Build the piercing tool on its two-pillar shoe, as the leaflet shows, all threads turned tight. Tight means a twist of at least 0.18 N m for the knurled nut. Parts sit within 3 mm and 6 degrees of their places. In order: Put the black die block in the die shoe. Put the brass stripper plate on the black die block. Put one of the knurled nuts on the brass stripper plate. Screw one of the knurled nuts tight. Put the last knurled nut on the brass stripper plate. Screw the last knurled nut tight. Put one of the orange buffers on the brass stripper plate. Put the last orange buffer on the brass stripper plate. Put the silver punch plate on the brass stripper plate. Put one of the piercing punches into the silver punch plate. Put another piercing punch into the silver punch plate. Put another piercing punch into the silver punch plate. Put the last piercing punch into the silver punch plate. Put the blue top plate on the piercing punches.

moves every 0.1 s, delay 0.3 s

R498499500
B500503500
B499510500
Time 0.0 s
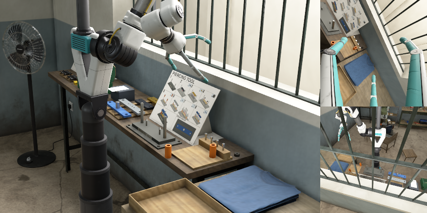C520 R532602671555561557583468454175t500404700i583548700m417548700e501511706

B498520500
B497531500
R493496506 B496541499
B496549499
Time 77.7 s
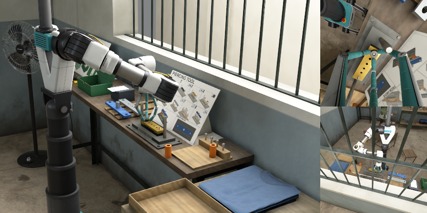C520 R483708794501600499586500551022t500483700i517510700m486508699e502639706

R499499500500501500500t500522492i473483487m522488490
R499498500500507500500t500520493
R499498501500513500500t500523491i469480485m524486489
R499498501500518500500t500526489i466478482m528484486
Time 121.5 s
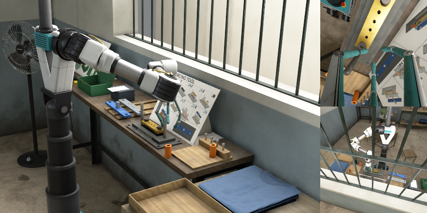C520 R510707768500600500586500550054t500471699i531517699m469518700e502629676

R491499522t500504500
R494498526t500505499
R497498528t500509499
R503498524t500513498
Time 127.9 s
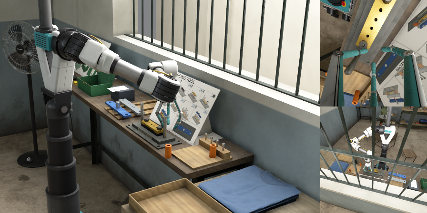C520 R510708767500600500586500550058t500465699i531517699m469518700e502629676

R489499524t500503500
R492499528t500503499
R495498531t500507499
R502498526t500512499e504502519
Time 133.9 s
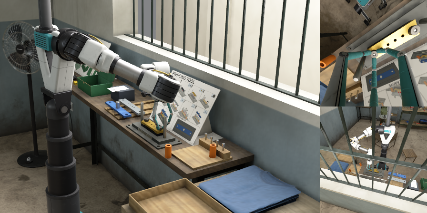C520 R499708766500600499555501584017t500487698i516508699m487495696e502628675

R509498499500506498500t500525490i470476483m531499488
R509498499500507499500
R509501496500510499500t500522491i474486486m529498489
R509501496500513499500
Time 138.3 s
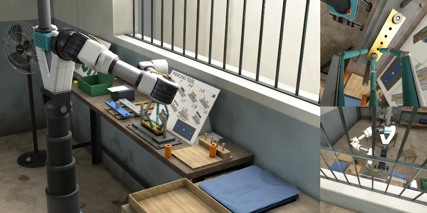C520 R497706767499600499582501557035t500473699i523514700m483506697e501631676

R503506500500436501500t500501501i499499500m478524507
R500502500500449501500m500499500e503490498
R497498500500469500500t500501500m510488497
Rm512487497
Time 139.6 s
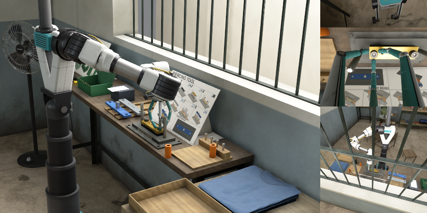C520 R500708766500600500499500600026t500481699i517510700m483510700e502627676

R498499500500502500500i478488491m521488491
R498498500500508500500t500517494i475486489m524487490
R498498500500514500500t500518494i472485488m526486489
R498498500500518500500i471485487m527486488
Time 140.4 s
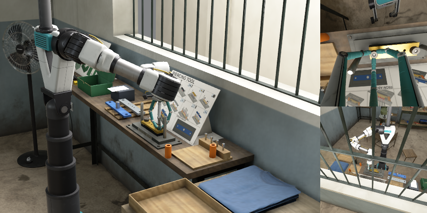C520 R500708766500600500515500599020t500485698i516506699m487509699e502628675

R499498501500515500500t500525490i458487480m533475481
R499498501500515500500i458489480m532474481
R499498501500515500500i457491481m532472481
R499498501500515500500i457493481m531471481
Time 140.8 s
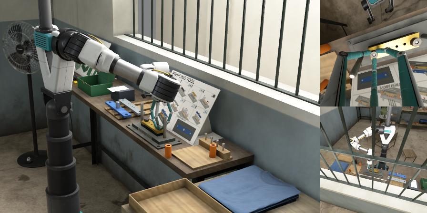C520 R500708766500600500534500594019t500485697i517503699m488511698e502628675

R499498501500514499500i456494481m530470481
R499498501500512499500i455495480m529468481
R499498501500509500500
R499498501500507500500i455496480m527466481
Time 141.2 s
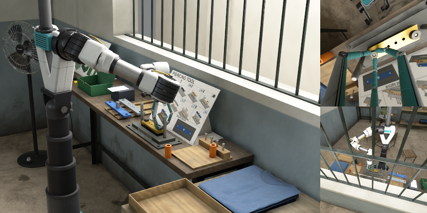C520 R500708766500600500549500587019t500485697i516503698m489512698e501629675

R499498500500506500500
R501498499500505499500i458497482m528464480
R501498499500506499500
R501498499500509500500t501526490i459499483m528463480
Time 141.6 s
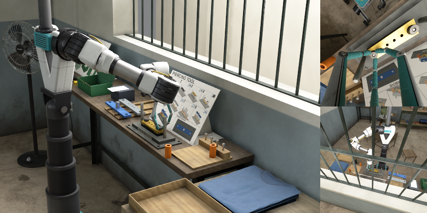C520 R499708767500600500558500582018t500485697i513503698m488513699e501630676

R501498499500512500500t501526490m527462480
R501498498500511500500t501526490i459500483m527461480
R501498498500509499500t501526490i459501483m526460479
R501498498499507499500
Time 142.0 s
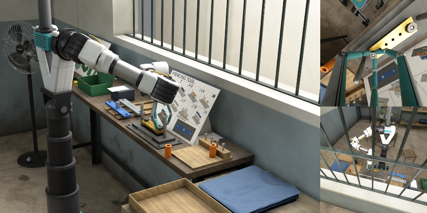C520 R499708767500600500564500577018t500485697i513503698m488513699e501630675

R501498498499506500500t501526490i460503484m525458479
R499499500500498500500
Rt501526489i460504483m525456478
hold
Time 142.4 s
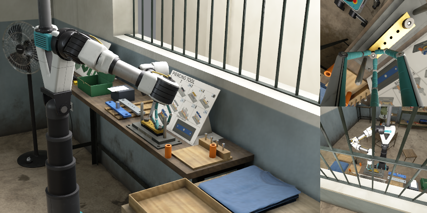C520 R499708767500600500571500571018t500485697i512504698m488513699e501631676

Rt501526490i462503485
hold
R498498504501500499500t500528489i498476496m538495484
Rt500526490i503478499m531509492
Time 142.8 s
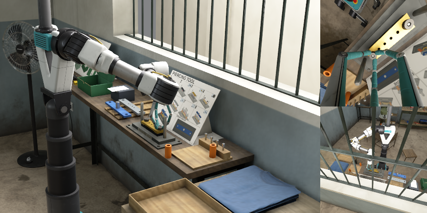C520 R499708767500600500569499573021t500483698i492514692m486509699e501631675

R503497506501500499500i502484500
Ri498490497
Rm529507490
Ri496491495
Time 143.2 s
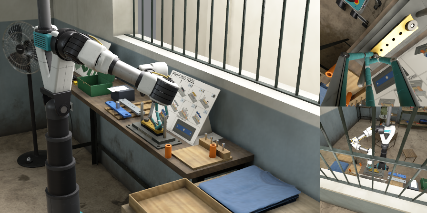C520 R497709766500600500569501573020t500493695i480496686m496479690e501631675

Ri496492495m525501490
Rt500513495i506498501m517505495
Rt500493501i527510509m496517504
Rt500478504i543520512m477528508
Rt500475504i542521511m474530509
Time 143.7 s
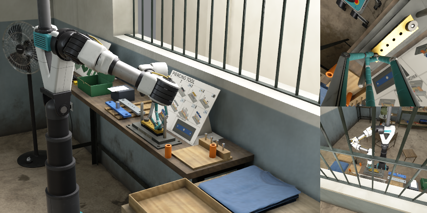C520 R497709766499600499569501572019t500494695i480495687m496478690e501631675

R500500503t500480503i541523510m480521506
Rt500494501i536520508m494516502
Rt500501500i510506502m502509501
R498498499i494497500m503505500
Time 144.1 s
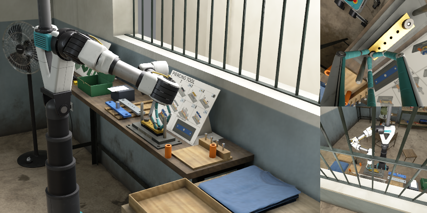C520 R499707768501600501569499572035t500470700i513507695m473505699e501631676

R499490498i489494499
R499479498500501500500
R499464498
R498452497500500500500
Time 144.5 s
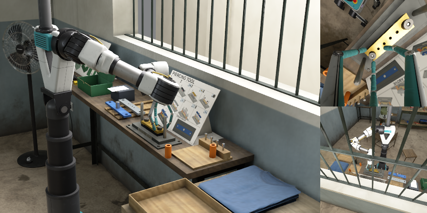C520 R499708768500600501569499573054t500468700i532519700m472516700e501631676

R499445492501499499500
R500444486503497498500
R506453473505495497500
R512465461506492496500
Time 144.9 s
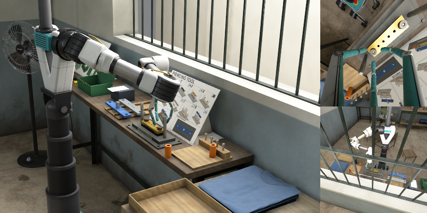C520 R499696767500600501569499572051t500468700i528516700m473516700e502625674

R519480450506490496500
R523491445507489495500
R524501441507488495500
R523508440507488494500
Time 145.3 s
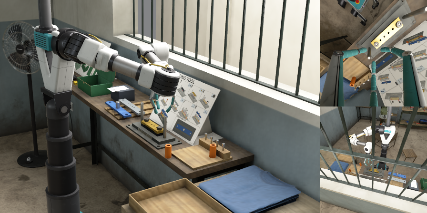C520 R502681758504600507564492576051t500468700i528516700m473516700e498615658

R519516440509488493500
R513523441511488492500
R504531446514489492500e443443457
R495535452516490491500e449451469
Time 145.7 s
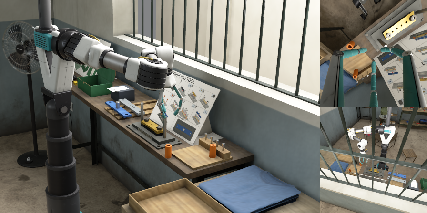C520 R511682738509598516552482583051t500468700i528516700m473516700e483598635

R487536464515493492500e462468480
R483534475513495494500e475483487
R484528487
R489522495
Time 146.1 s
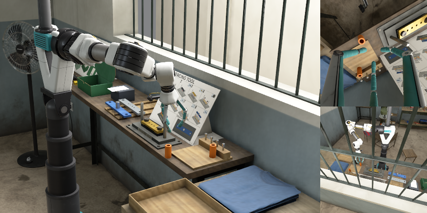C520 R513693721515593533539464585051t500468700i528516700m473516700e466582623

R494514500
hold
R499502501
hold
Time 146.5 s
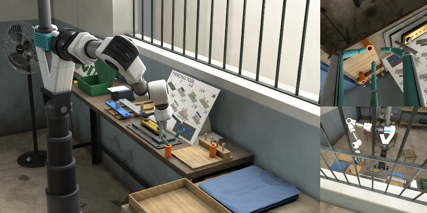C520 R509702717517589541535455582051t500468700i528516700m473516700e463582622

hold
hold
hold
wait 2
R499500501
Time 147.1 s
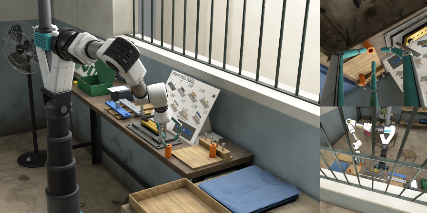C520 R509703717517589541535455582051t500468700i528516700m473516700e464582622

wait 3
R498506501501500499500
R499512501501499499500
R499518501
R499520501
R499519500
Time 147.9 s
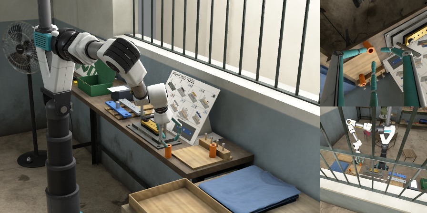C520 R509705717518589542534454582051t500468700i528516700m473516700e464584622

R498516501
R498510500
hold
hold
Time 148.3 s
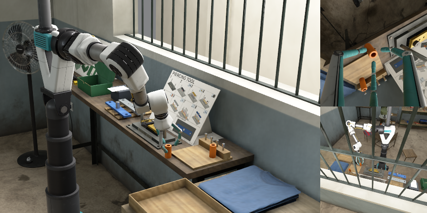C520 R509712717517589542534454582051t500468700i528516700m473516700e467588623

hold
Rt500504500i497499500m503498500
Rt500509500i492496500m508496500
Rt500513500i489494500m511494500
Rt500513500i490494500m511494500
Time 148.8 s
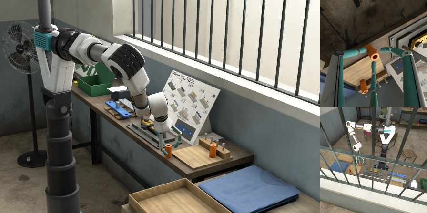C520 R509713717517589542534454582049t500469700i527516700m473515700e467588623

Rt500506500i496497500m505497500
Rt500504498i495496498m505496498
Rt500510496i485491494m514491494
Rt500518493i476486490m523486490
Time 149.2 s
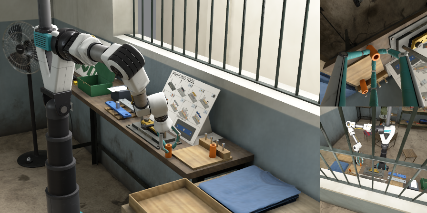C520 R509713717517589542534454582028t500481701i519511700m482511701e467588623

Rt500520493i475486490m525486490
Rt500519493m524487490
Rt500518494
Rt500517494i476486490
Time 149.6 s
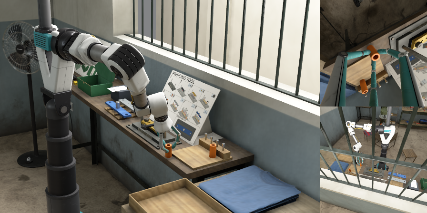C520 R509713717517589542534454582025t500483699i517510699m483509699e467588623

R499498501m524486490
R499491501
R500482501
R505473502499498500500
R510466505498495500500
R514456511497490500500
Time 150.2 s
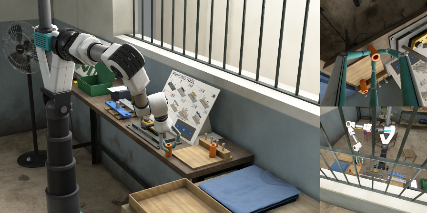C520 R509712717517589542534454582024t500483698i517510699m483510699e467587623

R513448518496485500500m525487489e500484503
R508442524495482500500e501492502
R500440530495479500500
R494442534496478501500i475487490m524487490
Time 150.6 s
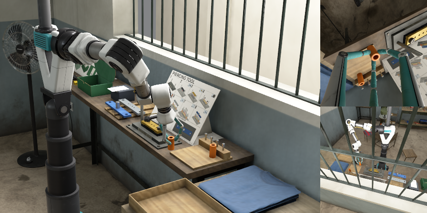C520 R513700719515590542528456585024t500483698i517510699m483510699e466581623

R490445538496478501500
R487451543497478501500
R485459547497477501500
R484473551498478501500
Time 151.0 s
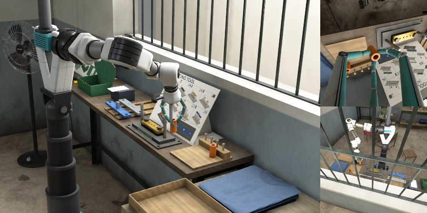C520 R514680728505592539507461592024t500483698i517510699m484510699e469583625

R485487552498479501500
R487502547499484501500
R491512538499489501500
R494518523500494500500
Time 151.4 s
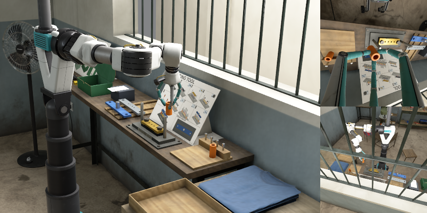C520 R509668744495593536483463592024t500483698i517510699m484510699e482596634

R496518512i474488490
R498512504
R498505501
hold
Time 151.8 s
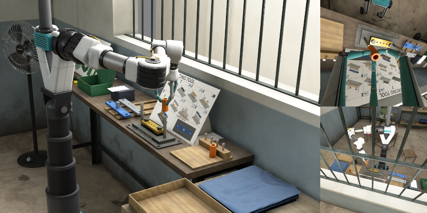C520 R506672756489593534472464589024t500483698i517510699m484510699e489606643

hold
hold
hold
Rt500516495i475486489m525488490
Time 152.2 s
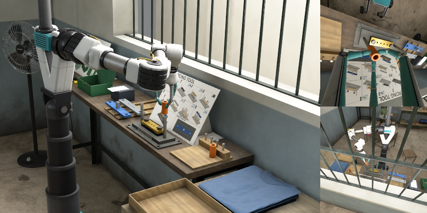C520 R506675756489593534471464589024t500483698i517511699m484510699e489606643

hold
hold
hold
hold
Ri475488490m525488490
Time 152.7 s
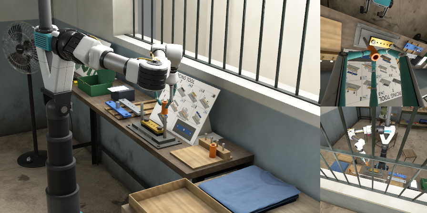C520 R506675756489593534471464589024t500483698i517510699m484510699e489606643

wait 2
R499500499499500500500
R499501499498500501500
R499502498497500501500
R499503499497500501500
R499505499
R499506499
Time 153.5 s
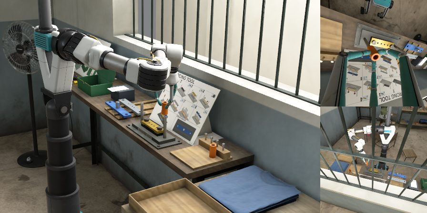C520 R506675756489594533472465589024t500483698i517511699m484510699e490607644

R499508500499500500500
R499509500
R499511500
R499513500
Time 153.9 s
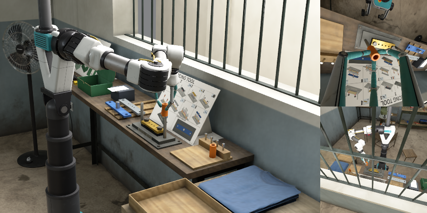C520 R506678755488594531472467590024t500483698i517511699m484510699e490608645

R498518500i474488489
R498524500
R498529501
R498533500
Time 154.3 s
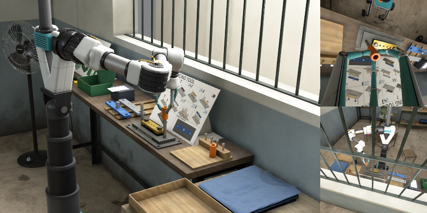C520 R506682755488594531472467590024t500483698i517511699m484510699e490609645

R498534500
R498534500
R498531500m526489490e500506502
R498528500
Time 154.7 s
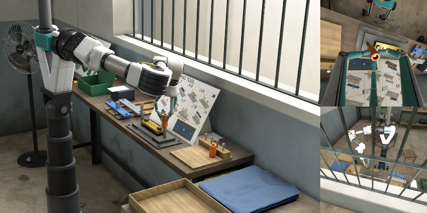C520 R506694755488594530472467590024t500484698i517511699m484510699e490613646

R499522500
R498516500
R499509500
hold
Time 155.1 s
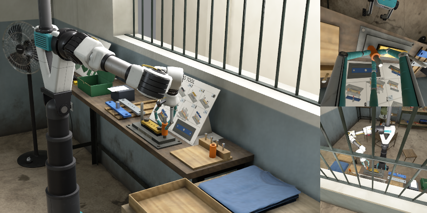C520 R506704755488594530472467590024t500484698i517511699m484510699e490616647

hold
hold
Rt500507498i486494496m513494496
Rt500499500i500500501m500500501
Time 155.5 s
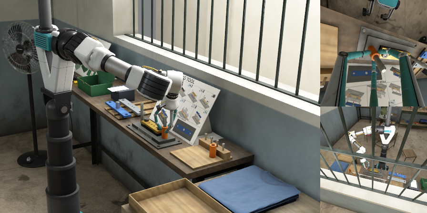C520 R506706755488594531472467590025t500483699i517511699m484511699e490617647

Ri501500500m499500500
Rt500498500i501501500m499501500
R498500501t500498500i501501499m499501499
Rt500498500i502501500m498501500
Rt500491500i507504500m493503500
Rt500489500i507504500m492504500
Rt500491501i505502500m493503500
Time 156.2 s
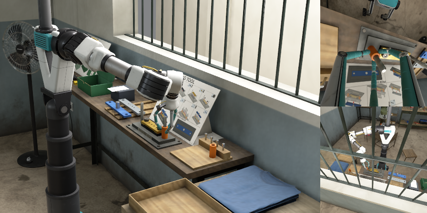C520 R506706755488594530472467590030t500480699i520512699m482512699e490617647

hold
Ri501500500
hold
R499493500
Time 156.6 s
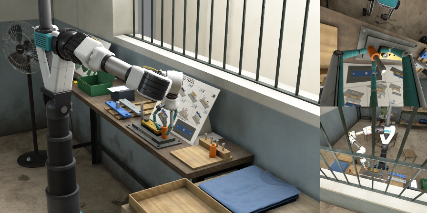C520 R506707755488594530472467590049t500469700i527516699m473516699e490617647

R499482500
R499471500
R498463500
R498459500
R498457501
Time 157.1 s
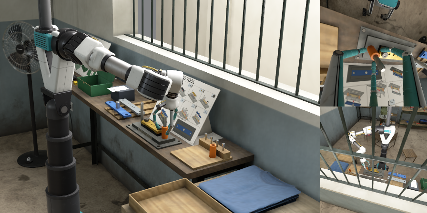C520 R506704755488594530472467590050t500469700i527516699m473516699e490615647

R499456500
R501456498
R507459494498502499500
R515462487495506496500
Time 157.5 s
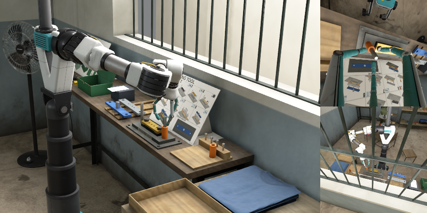C520 R506690755488594531472467590050t500469700i527516699m473516699e490610645

R522469482492511493500
R525478478491516492500
R526485478492519491500
R526491478493520491500
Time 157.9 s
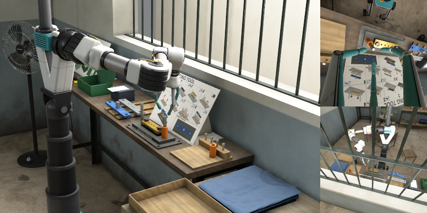C520 R510677752492596528475471592050t500469700i527516699m473516699e490606644

R525495479495521491500
R524499479497522491500
R523502479499522491500
R523504479501522492500
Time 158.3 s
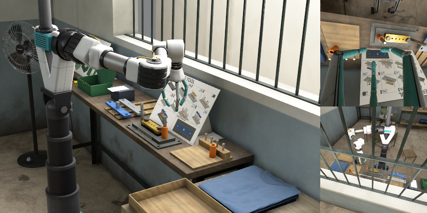C520 R520672744507598519493481598050t500469700i527516699m473516699e489604642

R522505480503523493500
R522507480504523493500
R522509481505522493500
R521510481505522493500
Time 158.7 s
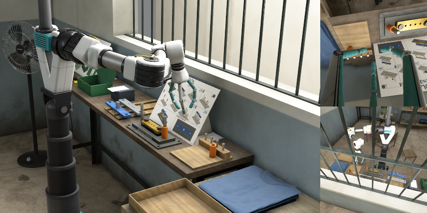C520 R530673737520597515517482597050t500469700i527516699m473516699e486601638

R521511481506522494500
R522513480507522495500
R524515480508522496500
R525517479509522498500
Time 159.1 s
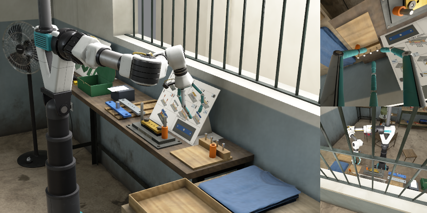C520 R538676730531594513540474588050t500469700i527516699m473516699e482598635

R526520478509522498500
R528524476510521498500
R527530476510519498500
R525535478508514499500
